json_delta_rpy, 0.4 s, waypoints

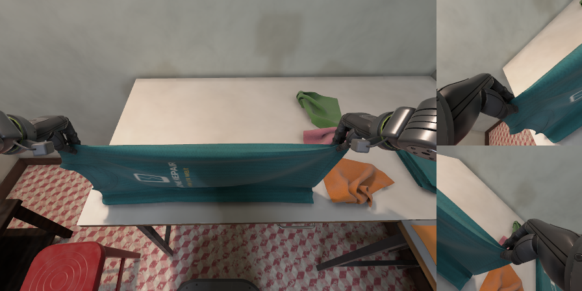R 419 -279 1049, 9 0 -100, 100 2 9, 1, tips 12 29 105, 18 43 106, 2 42 106, -10 38 102, -23 73 92. L 409 331 1050, 8 1 -100, -100 -2 -8, 0, tips 13 -29 105, 19 -42 106, 3 -41 105, -10 -38 103, -23 -40 92. Base. Head 0 52. Camera 128 0 1411, 62 0 -79, 0 -100 0

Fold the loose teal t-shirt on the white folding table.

{"right": {"position": {"x": 3.9, "y": -0.9, "z": -3.5}, "grip": 0.00, "thumb": {"thumb_x": 4.3, "thumb_y": 33.3, "thumb_z": -16.8}, "index": {"index_x": -2.4, "index_y": -19.9, "index_z": -10.0}, "middle": {"middle_x": 1.9, "middle_y": -9.5, "middle_z": -5.3}, "ring": {"ring_x": 0.0, "ring_y": 0.4, "ring_z": -0.3}, "little": {"little_x": 0.3, "little_y": 0.9, "little_z": 0.1}}, "left": {"position": {"x": 2.9, "y": 0.1, "z": -2.5}, "thumb": {"thumb_x": 3.5, "thumb_y": -33.6, "thumb_z": -17.6}, "index": {"index_x": -3.9, "index_y": 19.8, "index_z": -10.3}, "middle": {"middle_x": 1.0, "middle_y": 8.9, "middle_z": -5.7}, "ring": {"ring_x": 0.1, "ring_y": 0.4, "ring_z": -0.2}, "little": {"little_x": 0.1, "little_y": 0.0, "little_z": 0.0}}, "base": {"forward": 0.1, "left": 0.1, "turn_left": 0.0}, "head": {"pan": -0.1, "tilt": 0.0}}
